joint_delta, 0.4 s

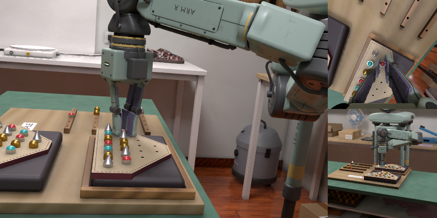R joints -74 106 72 112 68 100 20, 634 110 69, 0 0 -100, -88 -47 0, 13. Torso joints 553. Camera 671 789 258, -16 -96 -21, -99 15 9

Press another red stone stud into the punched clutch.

R500501498500498500499515
